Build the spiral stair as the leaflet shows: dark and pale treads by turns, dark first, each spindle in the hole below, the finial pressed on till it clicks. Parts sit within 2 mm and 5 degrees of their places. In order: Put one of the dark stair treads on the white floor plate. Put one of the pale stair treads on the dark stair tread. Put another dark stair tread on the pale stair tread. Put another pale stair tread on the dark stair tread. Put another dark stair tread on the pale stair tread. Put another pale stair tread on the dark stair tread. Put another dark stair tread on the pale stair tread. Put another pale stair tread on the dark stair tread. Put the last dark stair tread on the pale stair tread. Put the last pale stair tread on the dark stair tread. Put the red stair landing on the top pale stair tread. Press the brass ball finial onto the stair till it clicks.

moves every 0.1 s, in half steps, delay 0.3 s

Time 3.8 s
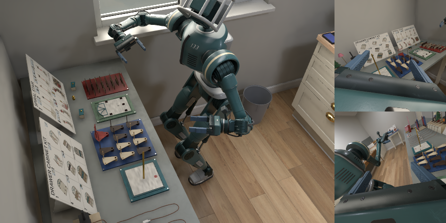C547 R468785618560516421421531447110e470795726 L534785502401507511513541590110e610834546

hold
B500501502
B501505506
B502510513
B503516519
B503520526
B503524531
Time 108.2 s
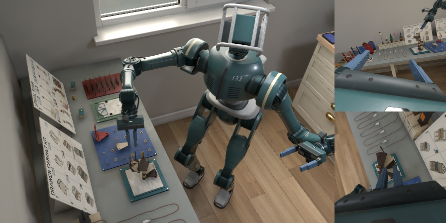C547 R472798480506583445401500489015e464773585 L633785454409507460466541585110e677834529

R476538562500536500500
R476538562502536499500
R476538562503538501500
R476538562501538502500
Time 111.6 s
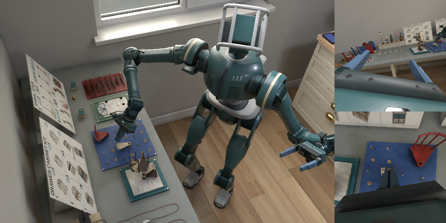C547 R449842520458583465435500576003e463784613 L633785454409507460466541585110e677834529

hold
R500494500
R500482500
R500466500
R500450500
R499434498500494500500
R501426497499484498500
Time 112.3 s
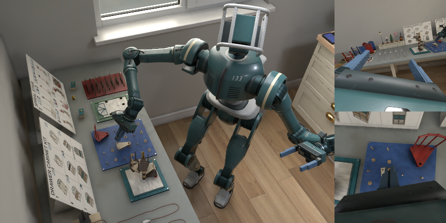C547 R449840520458583465435500576002e463783613 L633785454409507460466541585110e677834529

R503426494500474500500
R506430490500466500500
R514440479500462500500
R517446468500462500500
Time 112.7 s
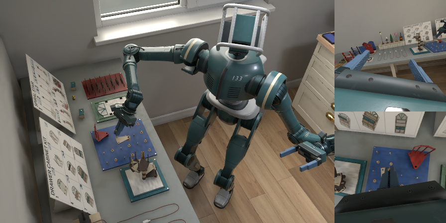C547 R449826520461583461430500571002e463778616 L633785454409507460466541585110e677834529

R523452458500462500500
R526456455500462500500
R528458454500462500500
R528458454500462500500e496484466
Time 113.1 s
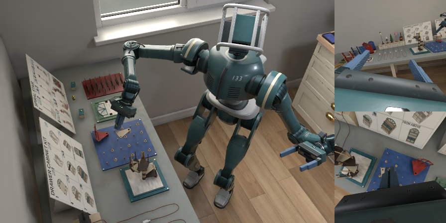C547 R452813515472583452413499549002e462775615 L633785454409507460466541585110e677834529

R528456454499462498500
R528456454499462498500
R529458456500462500500
R529458456498462501500
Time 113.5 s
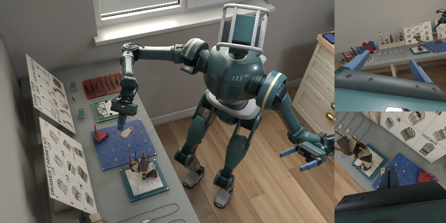C547 R458804505487583447403499523002e461772607 L633785454409507460466541585110e677834529

R529460456498462501500
R528462454500462500500
R529464451500462500500
R532468449500462500500
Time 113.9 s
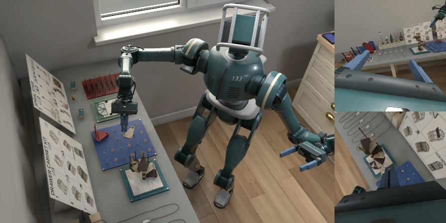C547 R465794494504583445400500491002e462770597 L633785454409507460466541585110e677834529

R532476449498464501500
R532482449498464501500
R529490456500470500500
R522496464500482500500
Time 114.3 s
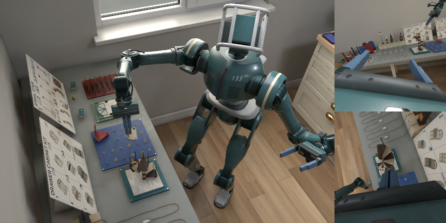C547 R470788485518583448406500467002e465768583 L633785454409507460466541585110e677834529

R513500477500492500500
hold
hold
R500500500
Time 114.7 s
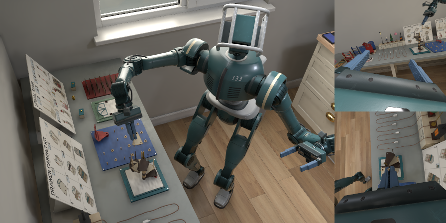C547 R476786476527583452413500450002e468767573 L633785454409507460466541585110e677834529

hold
R503502494500500500507
R507502483
R513502473
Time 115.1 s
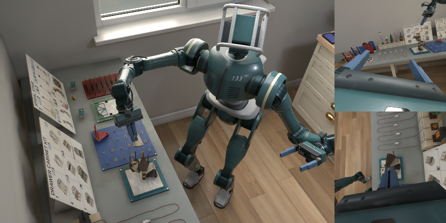C547 R476786476527583452413500450002e468767573 L633785454409507460466541585110e677834529

R516500467501500502507
R516500462
R516500462498500501500
R517500464
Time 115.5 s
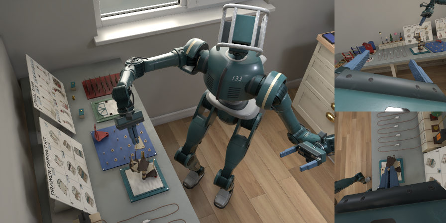C547 R479786470527584452413500450003e471766568 L633785454409507460466541585110e677834529

R514500470
R512502476
R509504479
R509504482
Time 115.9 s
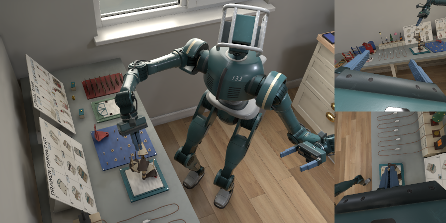C547 R482786464527583452413499450003e475765561 L633785454409507460466541585110e677834529

R505504484
R505506488
R502512495
R502522499
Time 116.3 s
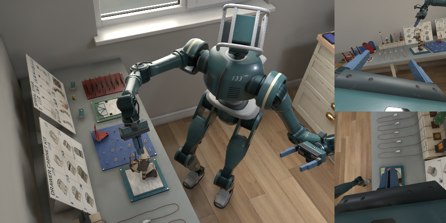C547 R484787459527583452413499450003e478764557 L633785454409507460466541585110e677834529

R500528500
R504522500
R516512501
R522510502
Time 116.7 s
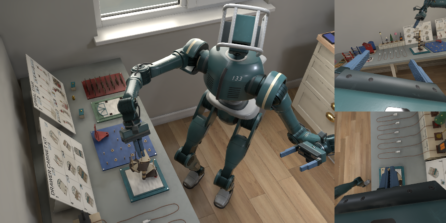C547 R484791459527583452413499450003e478766557 L633785454409507460466541585110e677834529

R517520502
R507528501
R503530501
R500522500
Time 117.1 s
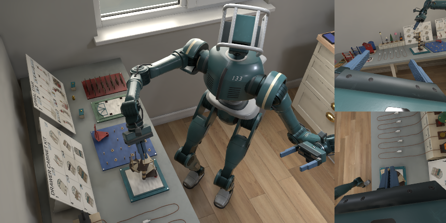C547 R488795459527583452413499450003e477769558 L633785454409507460466541585110e677834529

R500510500
hold
hold
R500500500
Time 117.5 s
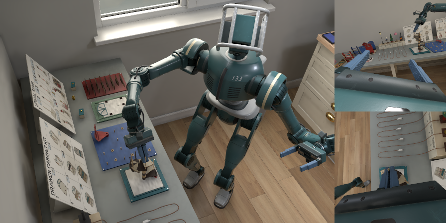C547 R488799459527583452413499450003e477771559 L633785454409507460466541585110e677834529

R500502500500502500500
R500504500
R500508500
R500508500502500499500
R502506499503500501500
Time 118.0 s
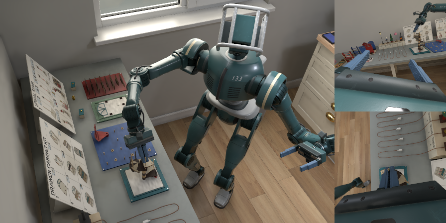C547 R488799459526583451413499451003e476771559 L633785454409507460466541585110e677834529

R502502499503500501500
hold
hold
R500500500500500500513
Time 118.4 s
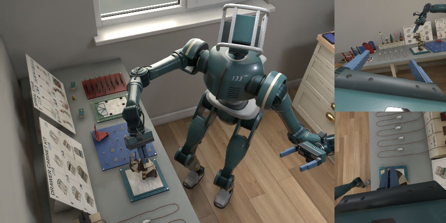C547 R488800459526584453413499451003e477771558 L633785454409507460466541585110e677834529

hold
hold
hold
R500496500
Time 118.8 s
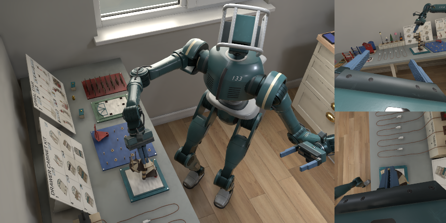C547 R488800459526584453413499451012e477771558 L633785454409507460466541585110e677834529

R495486507
R490472516
R481464528500510500500
R471464535500522500500
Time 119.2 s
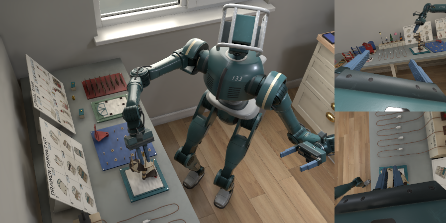C547 R487799460526584453413500451016e477771558 L633785454409507460466541585110e677834529

R464476539500532500500
R462488540500536500500
R462496540500538500500
R462500540499540498500
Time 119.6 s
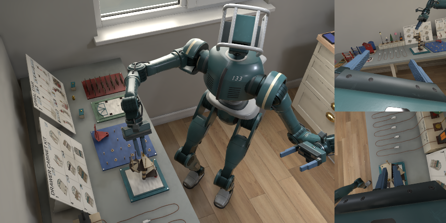C547 R481792467517584449406499467016e472768566 L633785454409507460466541585110e677834529

R460506541500540500500
R459508539500538500500
R461512538500538500500
R462516540500538500500
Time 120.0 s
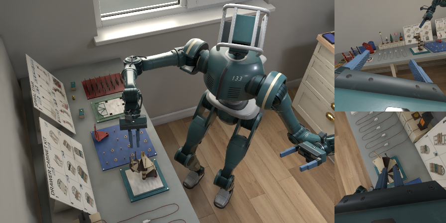C547 R474793475504584445400500492016e467768577 L633785454409507460466541585110e677834529

R464520539500538500500
R464522539500538500500
R466524538500538500500e492498533
R466524538500538500500
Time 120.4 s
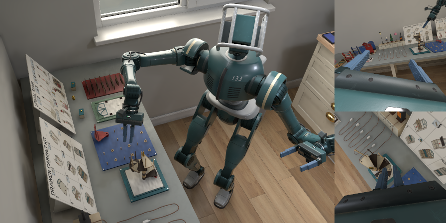C547 R465796484487583446403500523016e464768585 L633785454409507460466541585110e677834529

R466524538498540501500
R466528538500540500500
R466528538500538500500
R466526538501538502500
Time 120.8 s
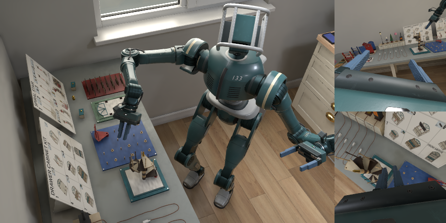C547 R459801491474583451412500547016e462769592 L633785454409507460466541585110e677834530

R467526540501538502500
R467528540500538500500
R467528540500540500500
R468526539500540500500
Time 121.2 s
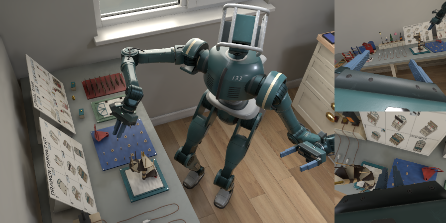C547 R451806500460583460428500570016e462770595 L633785454409507460466541585110e677834530

R468526539501538502500
R468528542501538502500
R469526541500538500500
R469528541500538500500
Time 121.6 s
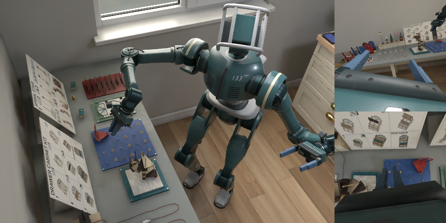C547 R443813509449582474454500589016e462772597 L633785454409507460466541585110e677834529

R469530541501538502500
R470532538501540502500e500502500
R474534536500540500500e501504493
R476534533500538500500
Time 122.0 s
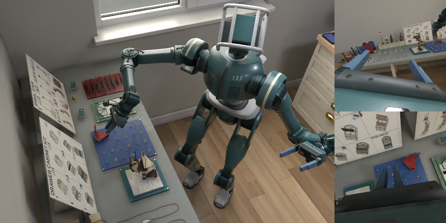C547 R438818517445582487478500597016e462775598 L633785454409507460466541585110e677834529

R479540529501536502500
R482542523501534502500
R489540513501524502500
R493534504500512500500
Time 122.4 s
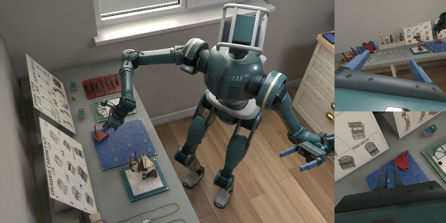C547 R432826524443582504506500600016e462777597 L633785454409507460466541585110e677834529

R496520502
hold
hold
hold
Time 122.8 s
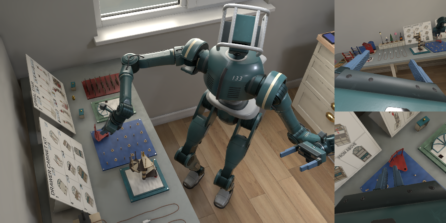C547 R430833526444582510518500598016e463780594 L633785454409507460466541585110e677834529

hold
R494510501
R486520503
R478532505
R473536505
R475534504
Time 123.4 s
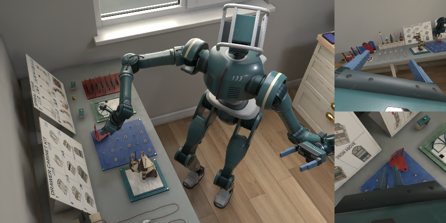C547 R430834526444582510517500598016e463780595 L633785454409507460466541585110e677834529

R481524503
R491514500
hold
hold
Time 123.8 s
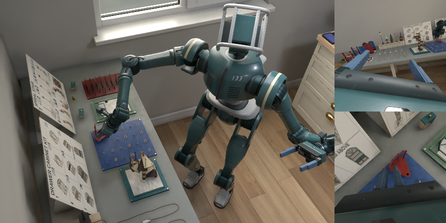C547 R424841527444582510518500598016e463783594 L633785454409507460466541585110e677834529

R500498500498500501484
hold
R500500500500500500500
hold
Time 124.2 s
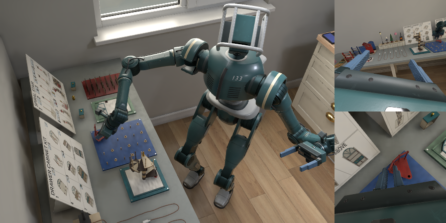C547 R424842526444582510517500598015e463783594 L633785454409507460466541585110e677834529

hold
hold
hold
hold
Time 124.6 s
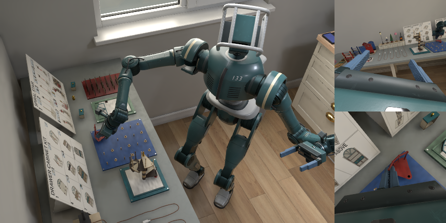C547 R424842526443582510517500598003e463783594 L633785454409507460466541585110e677834529

R500498500
R500490500
R498476501
R500458500
R500442500500498500500
R499428498500492500500
R499420498500484500500
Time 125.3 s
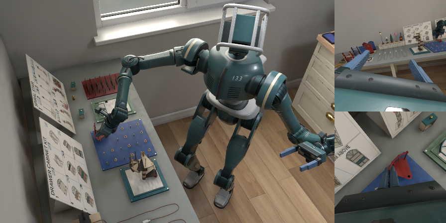C547 R424837526443582510517500598003e463781595 L633785454409507460466541585110e677834529

R505426493500474500500
R511436487502466499500
R521444480500462500500
R531450477500462500500
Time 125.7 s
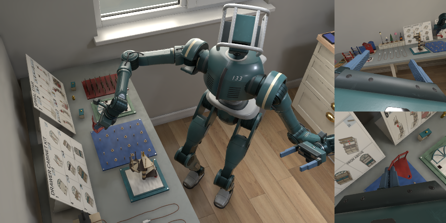C547 R424822526443582503506500600003e462776599 L633785454409507460466541585110e677834529

R538456473500462500500e498478513
R541460470500462500500
R542460469500462500500
R543460471500464500500
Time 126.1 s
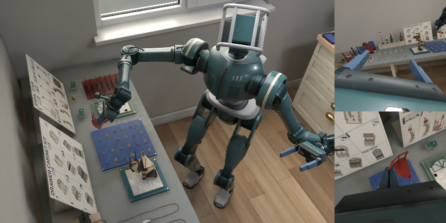C547 R430811521444582488478500598003e461772603 L633785454409507460466541585110e677834529

R543460471500464500500
R543460471500462500500
R545460470502462499500
R545458470500462500500
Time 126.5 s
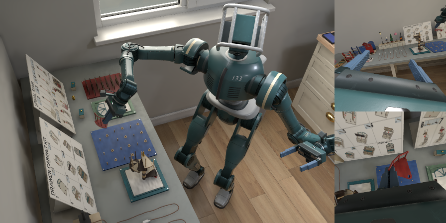C547 R439802515449582473452499588003e461769604 L633785454409507460466541585110e677834529

R545458470500462500500
R544460472499462498500
R546462472499462498500
R548462471500462500500
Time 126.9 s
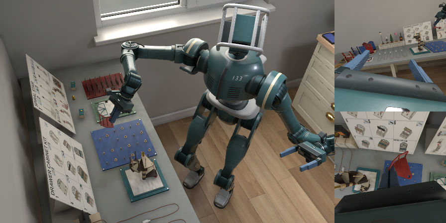C547 R449793509458582460430499571003e461766603 L633785454409507460466541585110e677834529

R550466470500462500500
R551472469500462500500
R555480467500464500500e502490478
R558486468500464500500e503492476
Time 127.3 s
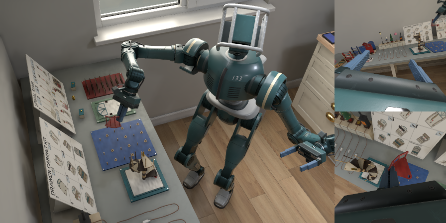C547 R461785502473582449411499546003e462764600 L633785454409507460466541585110e677834529

R559494467500462500500e503496476
R559500467499462498500
R559504467500462500500
R560506469500462500500
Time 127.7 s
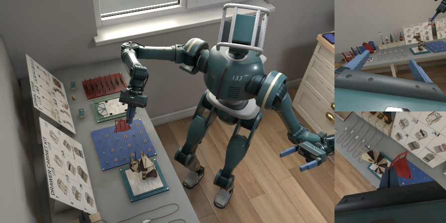C547 R473782495488582444402498520003e462763595 L633785454409507460466541585110e677834529

R559506470500462500500
R559508470499462498500
R560508469500462500500
R559508470500464500500
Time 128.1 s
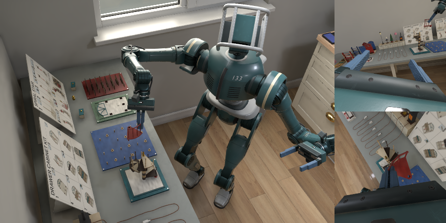C547 R484783489501582443400498495003e463764588 L633785454409507460466541585110e677834529

R557506470500464500500
R553508472499466498500
R544506477499476498500
R532504483498490501500
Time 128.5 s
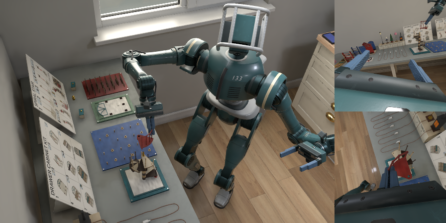C547 R496785482517582446405499468003e466765580 L633785454409507460466541585110e677834530

R518502491
R507500496500500500500
R500500500
hold
